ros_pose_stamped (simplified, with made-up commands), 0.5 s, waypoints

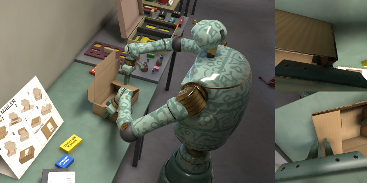R 519 -149 902, 0 17 -99, 1 99 17, 20. L 520 99 823, 48 3 -88, 1 100 4, 11. Base. Camera -121 1382 2115, 27 -74 -61, -90 -42 11
right_pose: {position: {x: 0.5189, y: -0.1487, z: 0.9023}, orientation: {x: -0.003, y: -0.996, z: -0.085, w: 0.002}}
right_gripper: {position: 0.0199}
left_pose: {position: {x: 0.5195, y: 0.0990, z: 0.8230}, orientation: {x: 0.009, y: 0.969, z: 0.016, w: 0.246}}
left_gripper: {position: 0.0111}
base: {forward: 0.0000, left: 0.0000, turn_left: 0.000}

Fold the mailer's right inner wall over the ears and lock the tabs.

right_pose: {position: {x: 0.5202, y: -0.1586, z: 0.8978}, orientation: {x: -0.003, y: -0.996, z: -0.085, w: 0.002}}
right_gripper: {position: 0.0459}
left_pose: {position: {x: 0.5209, y: 0.1004, z: 0.8120}, orientation: {x: 0.010, y: 0.966, z: 0.020, w: 0.259}}
left_gripper: {position: 0.0097}
base: {forward: 0.0000, left: -0.0001, turn_left: 0.000}
